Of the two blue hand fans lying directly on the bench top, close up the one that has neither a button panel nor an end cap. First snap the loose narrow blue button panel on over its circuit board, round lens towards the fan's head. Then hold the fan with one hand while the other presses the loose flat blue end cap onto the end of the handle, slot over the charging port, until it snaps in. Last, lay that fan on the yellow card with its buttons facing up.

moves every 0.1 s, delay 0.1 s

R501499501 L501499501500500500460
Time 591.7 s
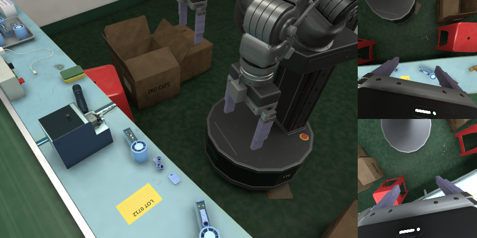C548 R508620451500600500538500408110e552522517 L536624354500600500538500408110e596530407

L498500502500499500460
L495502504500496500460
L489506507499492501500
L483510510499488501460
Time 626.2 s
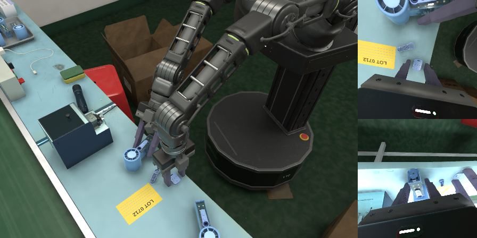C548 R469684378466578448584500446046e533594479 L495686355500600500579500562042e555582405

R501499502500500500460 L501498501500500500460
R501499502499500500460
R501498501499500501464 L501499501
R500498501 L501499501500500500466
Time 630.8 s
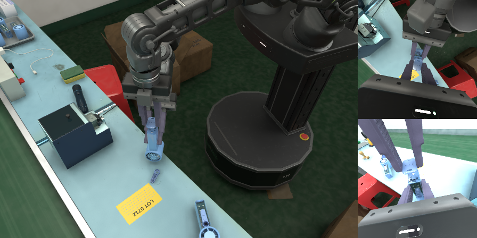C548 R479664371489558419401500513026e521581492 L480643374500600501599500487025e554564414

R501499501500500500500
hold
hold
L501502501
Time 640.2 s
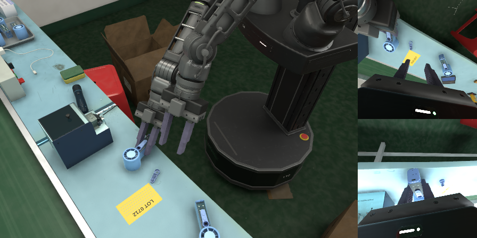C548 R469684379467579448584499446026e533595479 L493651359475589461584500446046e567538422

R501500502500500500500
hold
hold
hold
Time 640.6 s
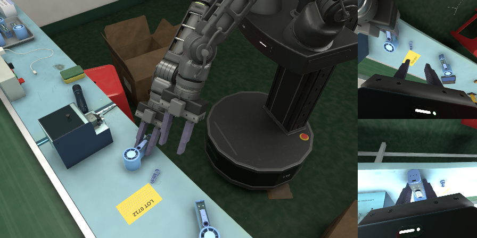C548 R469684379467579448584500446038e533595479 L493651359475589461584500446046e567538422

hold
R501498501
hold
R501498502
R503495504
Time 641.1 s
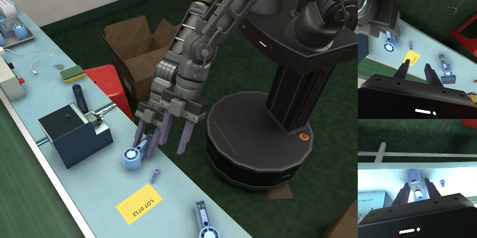C548 R469684379467579448584500446046e533595479 L493651359475589461584500446046e567538422

R504490506 L500499501
R506484510 L498501505
R508479515 L494504510
R506477521 L489508516
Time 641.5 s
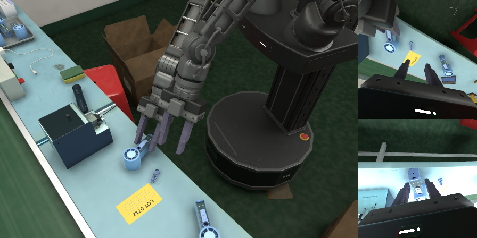C548 R471679382467578448584500446046e533585480 L493652360475589461584500446046e567539422

R502479526 L484513523
R495484531 L480516528
R487489536 L479518529
R482492539 L479519529
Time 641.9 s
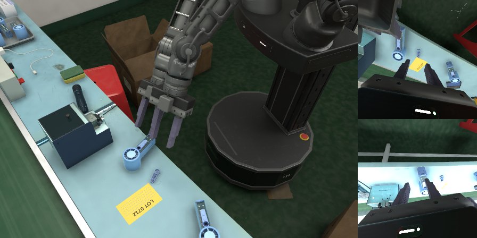C548 R470671394466578448584500446046e531568485 L485658370475589461584500446046e560543428

R480494540 L478519528
R481495538 L479519523
R483495534 L481519518
R487496527 L486516511
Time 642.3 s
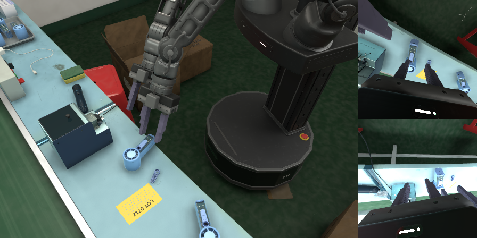C548 R461669411467578448584500446046e523561497 L475667380476589461584500446046e552551435

R492497518 L491512505
R497498509 L495506502
R499498503 L499502501
R500499501
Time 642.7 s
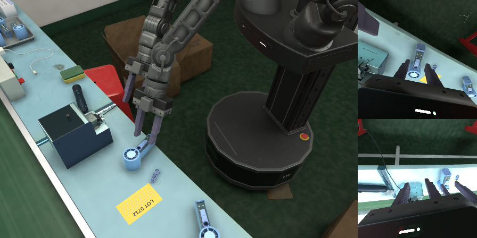C548 R458668417467578448584500446046e519559504 L471672383475589461584500446046e548557436

hold
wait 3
R501499499 L500498500
hold
hold
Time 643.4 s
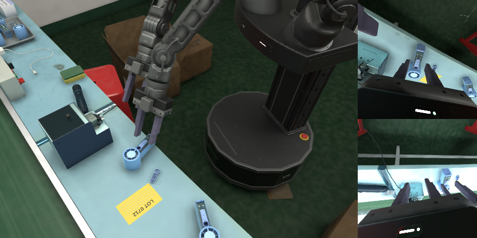C548 R458668417467579448584500446046e519559504 L471672383475589461584500446046e548557436

hold
L500503499
L499508497
L497514494
L495519492
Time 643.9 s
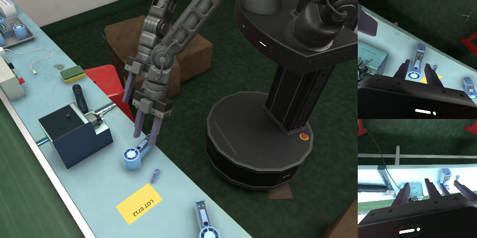C548 R458668417467579448584500446046e519559504 L471674382475589461584500446046e548559435

L495520491
L496518492
L497512495
L499506498
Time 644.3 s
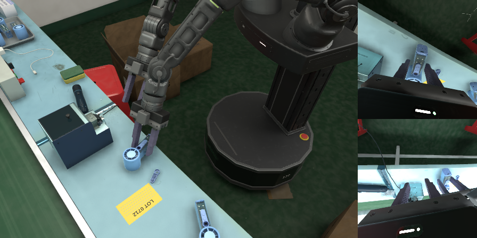C548 R458668417467579448584500446046e519559504 L469682378476589461584500446046e545568432

hold
L500500500
L500499500
hold
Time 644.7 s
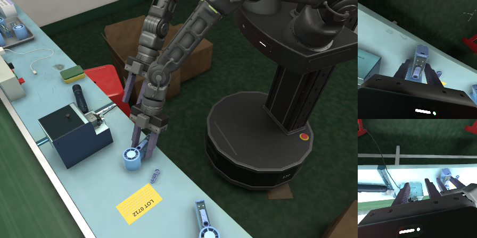C548 R458668417467579448584500446046e519559504 L468684377475589461584500446046e545570432

L501499501500500500460
L501499501500500500460
L501499500500500500460
hold
L501499501500500500460
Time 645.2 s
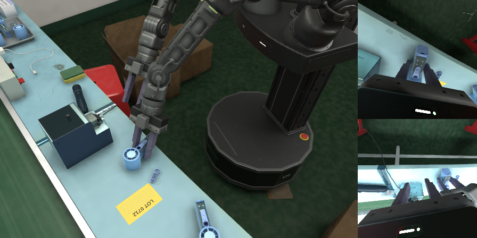C548 R458668417467579448584500446046e519559504 L468684377475589461584500446036e545570431

hold
hold
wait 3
L500495500
L501491498
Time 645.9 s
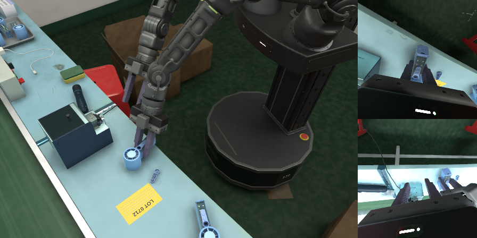C548 R458668417467579448584500446046e519559504 L468684377475589461584500446026e545570432

L501484491500503500500
L502478483500505500500
L504480473500507500500
L504486466500508500500
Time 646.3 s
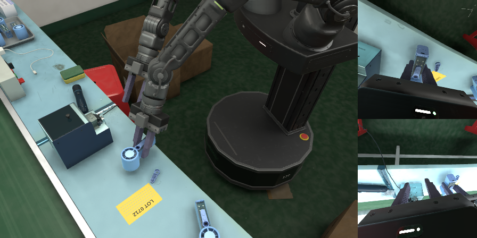C548 R458668417467579448584500446046e519559504 L468677372473589463581500442026e547566428

L503493460501509500500
L504498458501510500500
L504500457500510500500
L504501459499509501500
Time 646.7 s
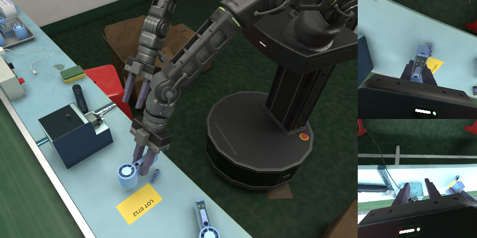C548 R458668417467579448584500446046e519559504 L470675354469590468572500431026e553568412

L503508464499509501500
L503515470500508501500
L502517480500506501500
L502514490
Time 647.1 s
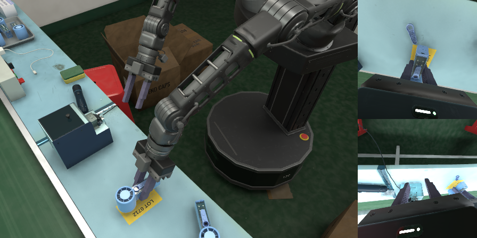C548 R458668417467579448584500446046e519559504 L471680338465589472563500422026e558580400

L501509497499501500500
L501504500499501500500
hold
hold
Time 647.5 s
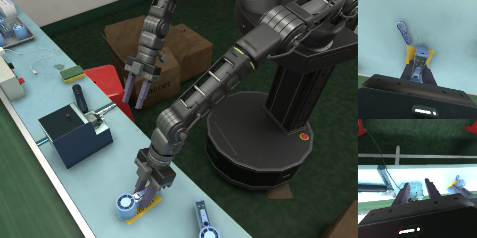C548 R458668417467579448584500446046e519559504 L471684337464589472561500421026e559587399

hold
hold
L501499502
hold
L501499503
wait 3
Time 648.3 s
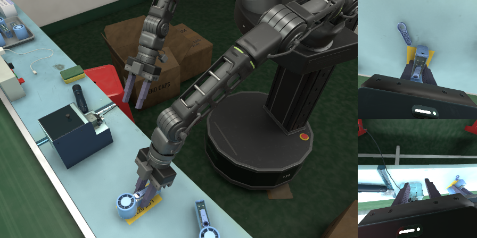C548 R458668417467579448584500446046e519559504 L471684337464589472561500421026e559586399

L501499501500500500520
hold
hold
hold
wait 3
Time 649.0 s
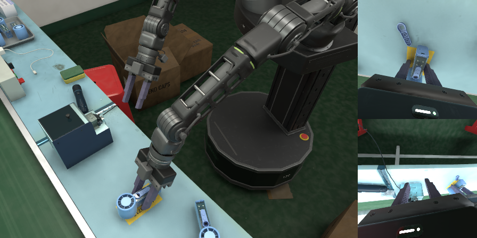C548 R458668417467579448584500446046e519559504 L471684337464589472561500421046e559586399

hold
L501495502
L504490504
L507482506
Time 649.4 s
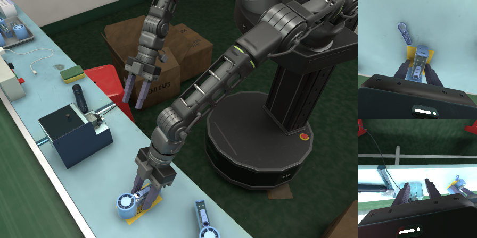C548 R458668417467579448584500446046e519559504 L471683337464589472561500421046e559585399

L511472509
L513463511
L513458511
L511462510
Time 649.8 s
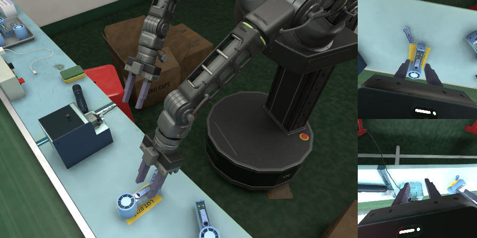C548 R458668417467579448584500446046e519559504 L476670341463589472561500421046e562570399

L508473507
L505484504
hold
hold
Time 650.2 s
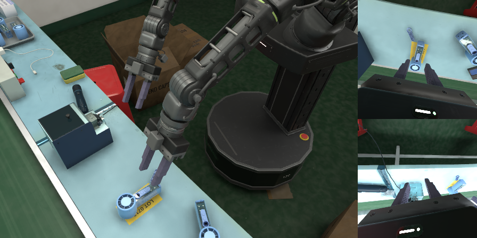C548 R458668417467579448584500446046e519559504 L479660343464589472561500421046e566558401

hold
hold
hold
hold
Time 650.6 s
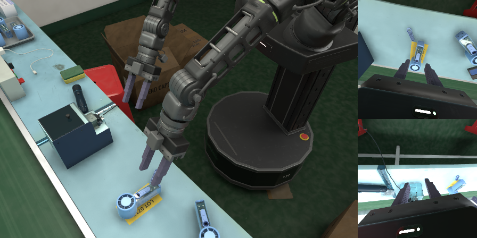C548 R458668417467579448584500446046e519559504 L479661343464589472561500421046e566558401

hold
hold
hold
hold
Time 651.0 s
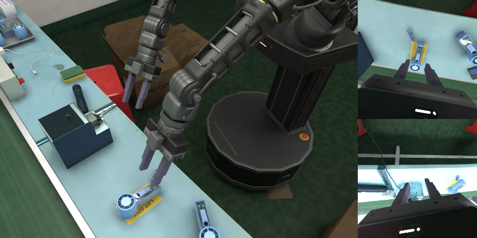C548 R458668417467579448584500446046e519559504 L479661343464589472561500421046e566558401

done
